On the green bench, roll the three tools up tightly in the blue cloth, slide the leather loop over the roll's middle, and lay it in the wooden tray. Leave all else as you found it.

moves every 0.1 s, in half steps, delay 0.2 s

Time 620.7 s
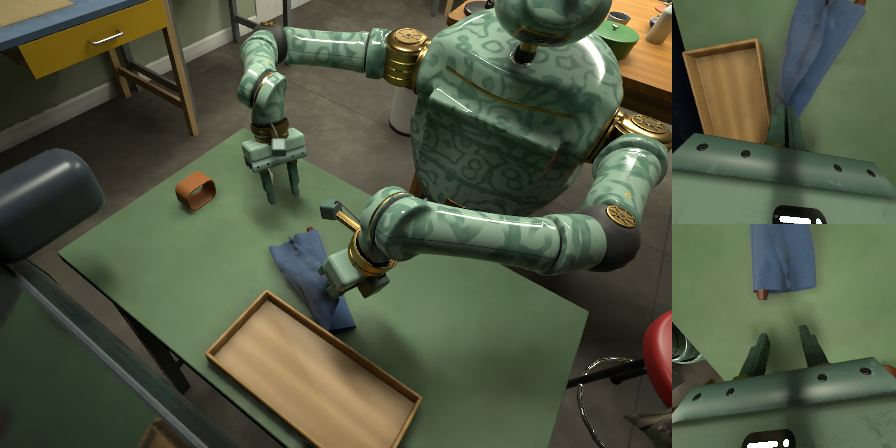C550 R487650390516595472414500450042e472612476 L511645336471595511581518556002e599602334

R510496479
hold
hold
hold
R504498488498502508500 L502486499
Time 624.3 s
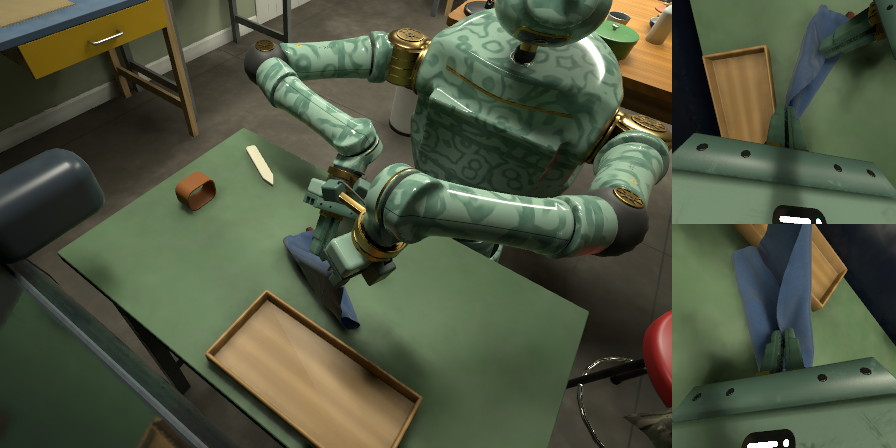C550 R504654362470570435419445479006e473610451 L511634334471595511581518556002e598595335

R503496501
R501496502
hold
hold
hold
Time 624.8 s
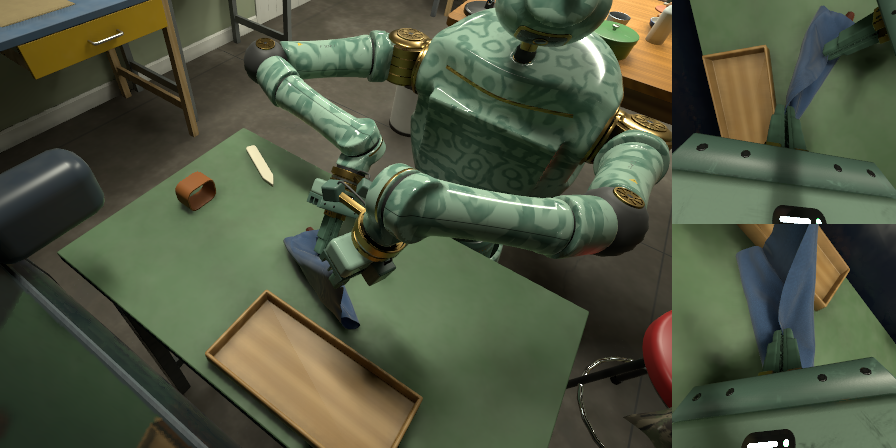C550 R505655362470570435419445479002e473609450 L511634334471595511581518556002e598595336

R488488503507494496500 L501502502
R474476505514490493500 L501508502501498502500
R468470507518488491500 L499510503
R471470507517488489500 L499508503499498503500
R471474507517488489500 L498508504501500504500
R469476508517490489500 L496508505
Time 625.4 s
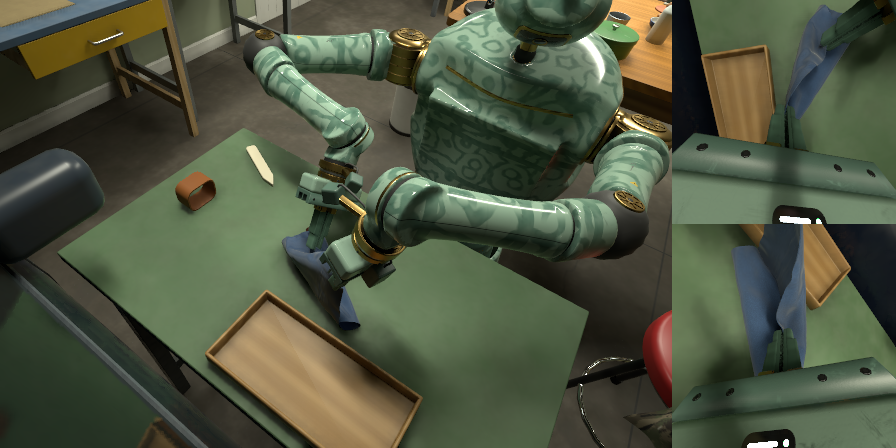C550 R501651363477577440418451470002e472606455 L511636334470595511580518557002e599596335

R468480509516490492500 L496508505501498502500
R468482509516488492500 L496508505499498503500
R468488509518488491500 L497508507499498503500
R468492509515488490500 L497506507499498503500
R469496511511486495500 L494506509499492503500
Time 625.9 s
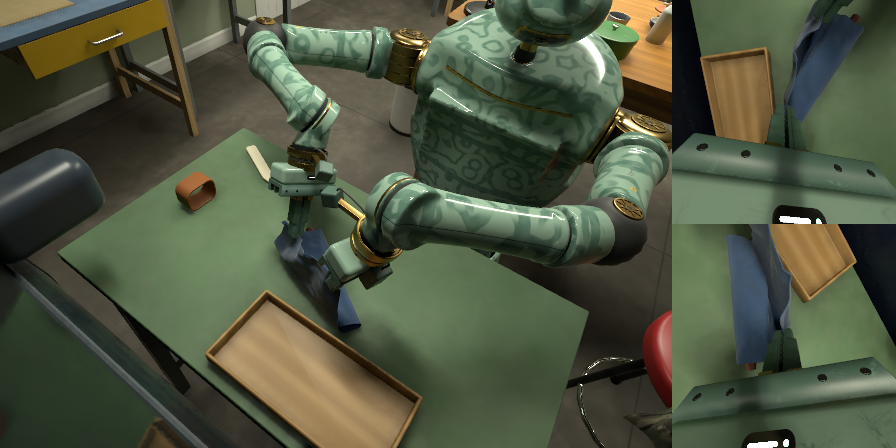C550 R492645365490587451418465454002e472602459 L510638335468594511579520558002e599598334

R469496511506484498500 L490506514499488503500
R469498511503484501500 L486506519499486503500
R468500509501484502500 L484506523498486501500
R467500512501484502500 L482504524498486501500
R466498513504484502500 L481504525498486501500
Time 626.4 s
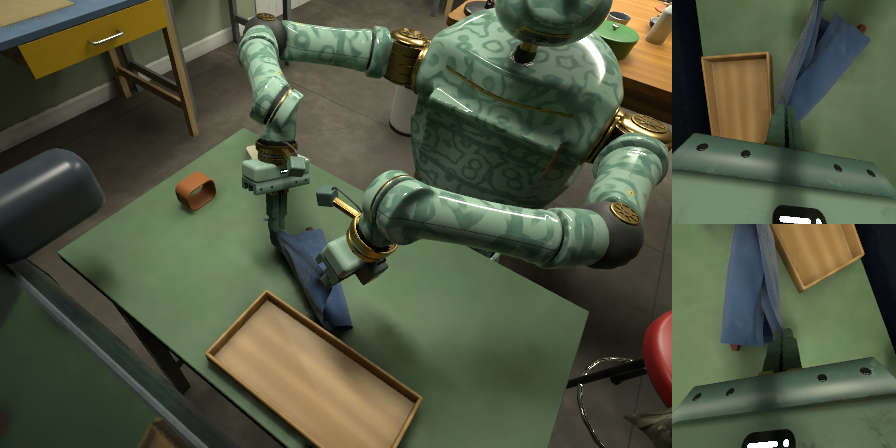C550 R484644367500591458424473441002e472601461 L507640338465593508574522564002e599600334

R465498516504484502500 L478504529499486503500
R463500517503484501500 L477506530498486504500
R460500519501484502500 L476504533497486502500
R459500518501484502500 L476504535498488501500
R460498519502484503500 L474502537498486501500
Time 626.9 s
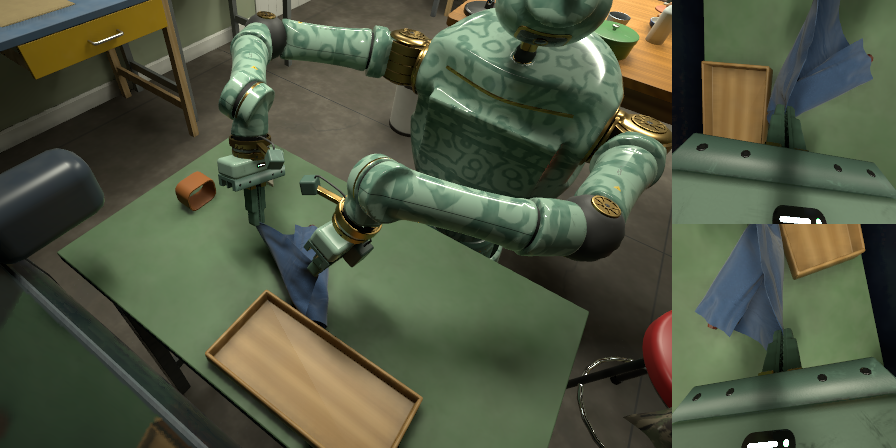C550 R474644371506592460434474430002e472601464 L502642345463593502564524573002e594601338

R463498517504484502500 L474504534499486503500e472508526
R476498511 L484500523
L496500508
hold
hold
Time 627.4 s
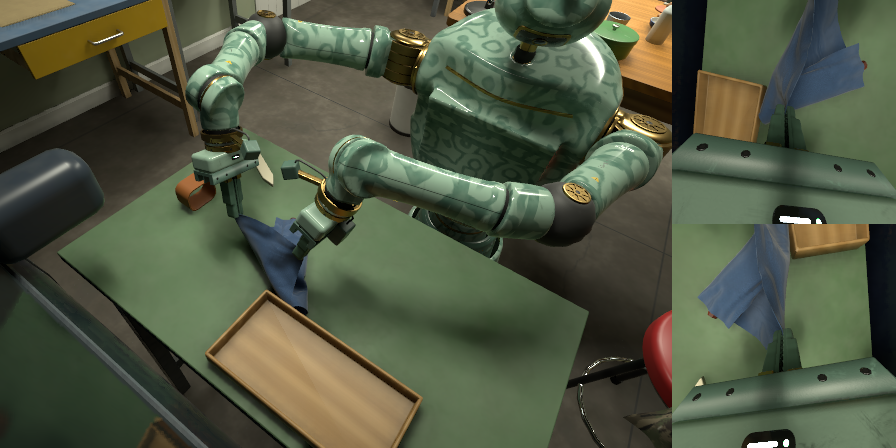C550 R465644375510592463444474421002e472601466 L495643354462592497556526579002e588602344

hold
hold
R496482515497502502500 L493484512497502502500
R491466530495504503500 L486468522495504503500
R488458537495506503500 L483458528495506503500
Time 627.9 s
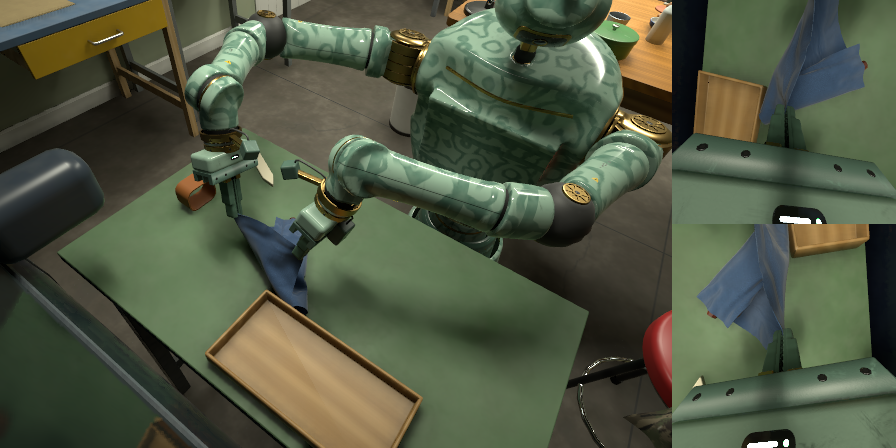C550 R465644375509592463444474421002e472601466 L495643353462592497556526579002e588602344

R489460534495506503500 L483460525495506503500
R491462530496506505500 L484462523493506504500
R491462530496506505500 L486462522493508504500
R493460529495506503500 L488462522494508506500
R493460526495506503500 L489462519496506505500
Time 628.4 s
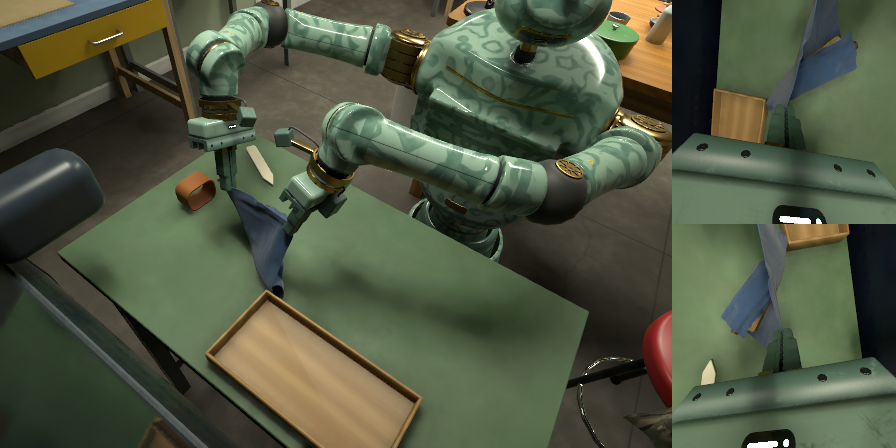C550 R461634384504591458441468426002e472600475 L491633360458591494559532574002e584596349

R496462522495506503500 L491462518495506503500
R497462521495506503500 L494462516495506503500
R499462517494504506500 L498464516494504506500
R500464514496502505500 L499464513494502506500
R500464514496500505500 L499466513496500505500
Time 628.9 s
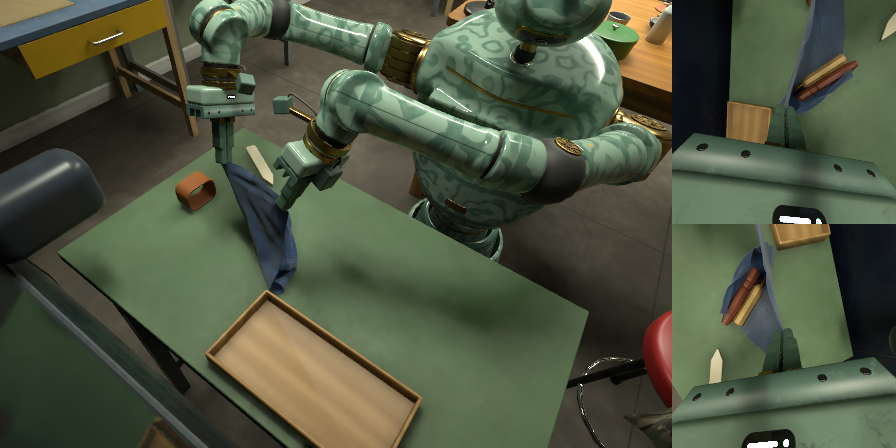C550 R460624390498589454438463431002e473598482 L488624365455589493562537569002e583591354

R500464514495500503500 L499466513495500503500
R499466513493500504500 L499466513493500504500
R501466512494500506500 L501466512494500506500
R501466512494500506500 L502468511496500505500
R499468510496500505500 L501468509495500503500
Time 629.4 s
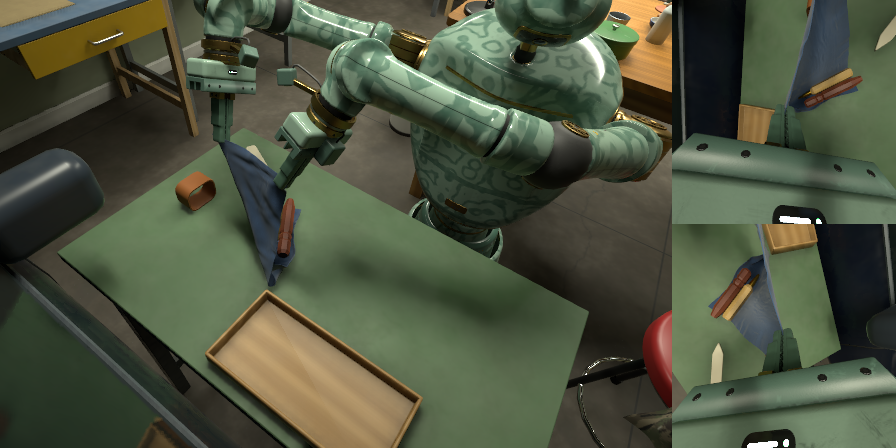C550 R459615393494586450440457433002e474597486 L487615368450586488560544567002e583585356

R500480507 L500480507497500502500
hold
hold
L503498501
hold
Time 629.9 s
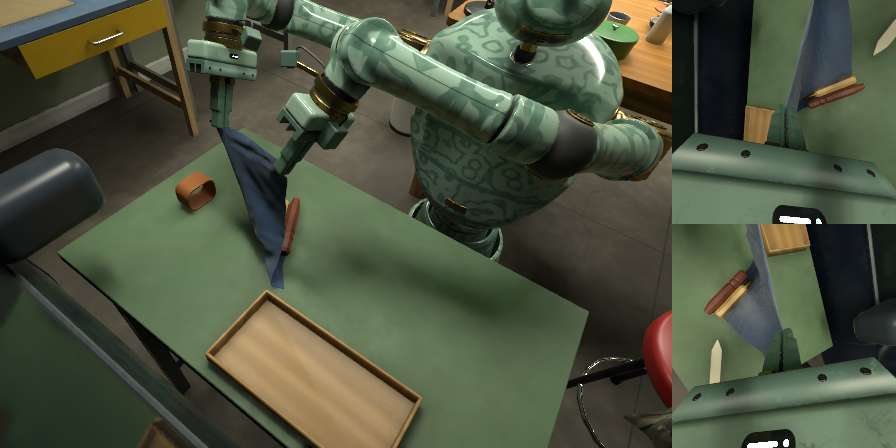C550 R459610395492585448441454434002e475596487 L487610369449585486559547566002e583582358

hold
hold
hold
hold
hold
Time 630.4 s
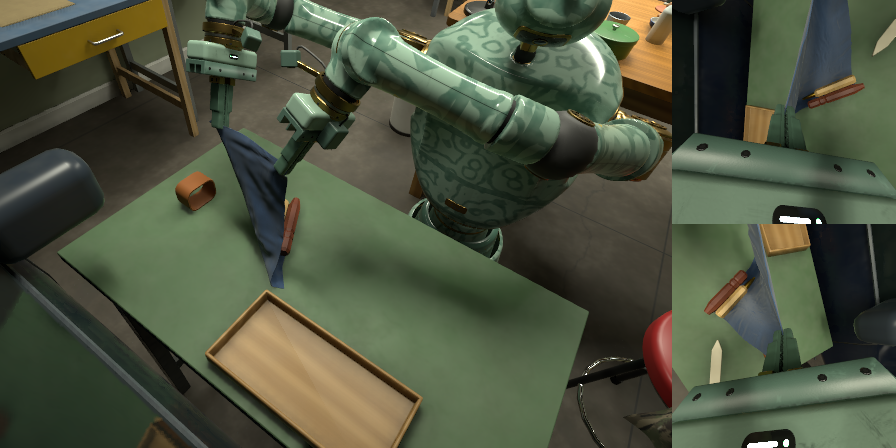C550 R459610395492585448441454434002e475596487 L488610369449585486559547566002e584582358

R497484502497500502500e504488502 L497484502498500501500
R491470504495500503500 L493470504497500502500
R492462506495500503500 L496462508496500505500
R495464503496500505500 L496464505496500505500
R497462499496500505500 L498462501495500503500
R500460500 L501460502497500502500
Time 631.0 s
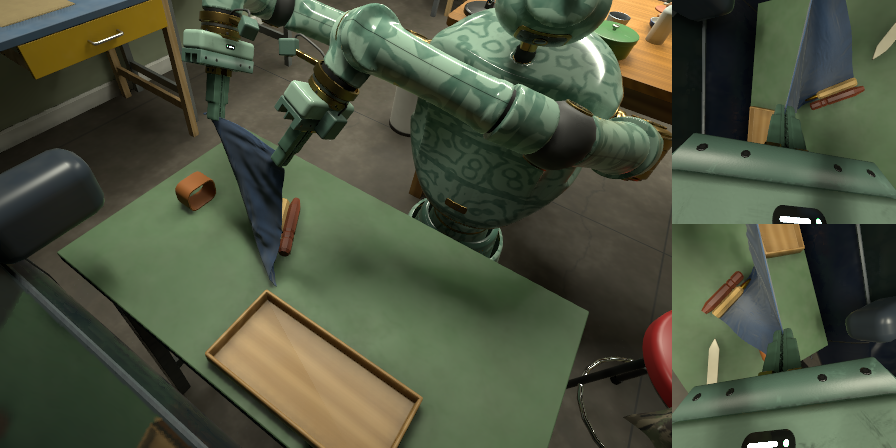C550 R458605396491583446441451435002e476594488 L486605370447584485559549565002e583580361

R504456502497500502500 L506456501497500502500
R508452502 L510452501499498503500
R516448502498498501500 L517450503499498503500
R520448501499498503500 L524450503498498501500
R524456501499498503500 L528458503498498501500
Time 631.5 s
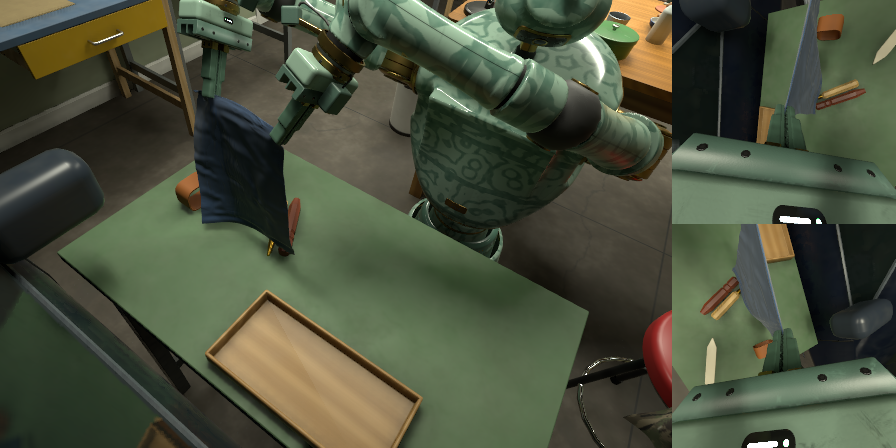C550 R458594396489582443443448436002e476590485 L487594370445582483557552564002e584574365

R529468500 L530470502
R533482500502498499500 L537484502502498499500e520490472
R542490498504498495500 L546492501504498495500
R555496497506498494500 L558496497506498494500
R566496495507498496500 L569496495507498496500
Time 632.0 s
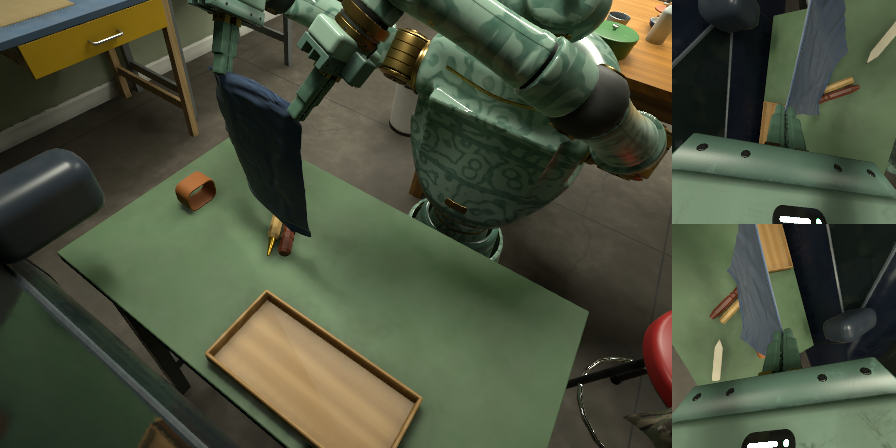C550 R465585396489582443444448435002e477585483 L494585371445581481556552565002e589568362

R578496494507498496500 L579496496507498496500
R587496493506498494500 L588496495507498493500
R593496491506498494500 L595498495507498493500
R597496491506496494500 L598498495507498493500
R600498491506496494500 L601498493507498493500
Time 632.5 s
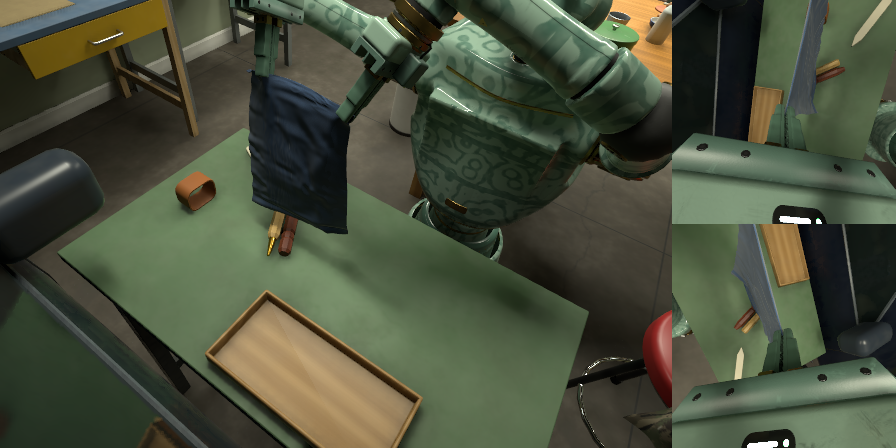C550 R483584394494585448443454432002e478581480 L513584370449585485556546568002e601566349

R600498491506498494500 L601498493507498493500
R598498492506498494500 L598500495507498493500
R595498492507496496500e515468461 L594500497506498494500e560508467
R590498495507496493500 L590498498506498494500
R583500498507498493500 L583500498507498493500
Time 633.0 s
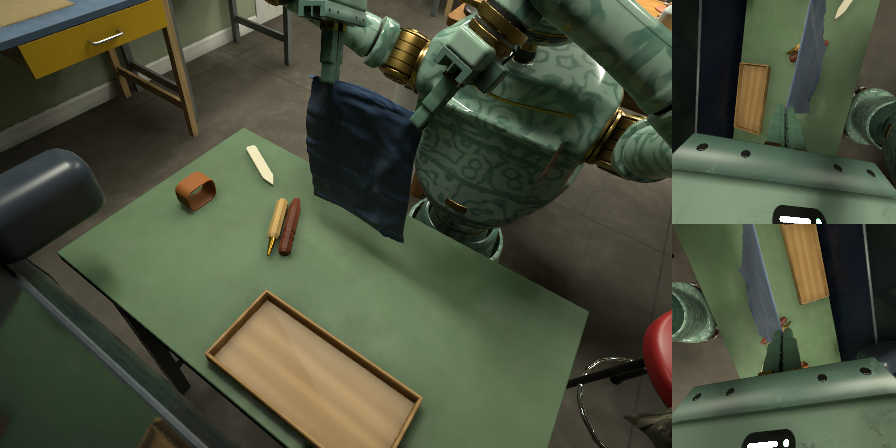C550 R508584392499588452442460429002e479575471 L539584368453588489557539572002e620565337

R575500498507498493500 L577502500509498492500
R571504498507498493500 L572504503509500492500
R568508501507498493500 L567508503507500493500
R566512502506498494500 L564512503507500493500
R564514503508498494500 L564516503507498493500
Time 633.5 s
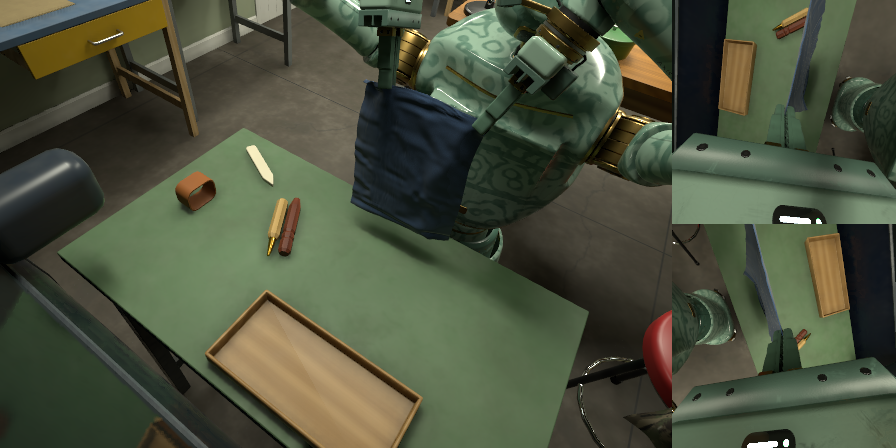C550 R529584391504591458441468425002e484568460 L560584367458591494558532575002e634568330

R563516504508498494500 L563518504507498493500
R560518503507498493500 L561518505508498494500
R555518504507498493500 L554518505508500494500
R535512503 L534512504
hold
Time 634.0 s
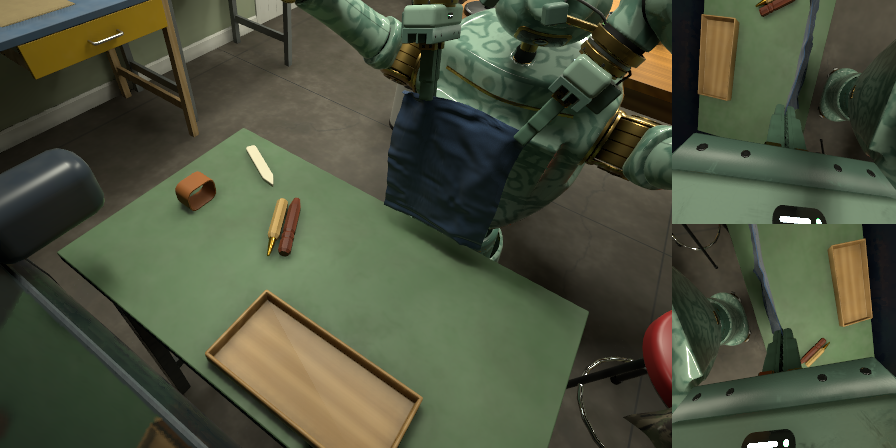C550 R546588391509593465441476423002e487566450 L577589368463593499558524578002e646573326

L501498502501500497500
hold
hold
L501500502
hold
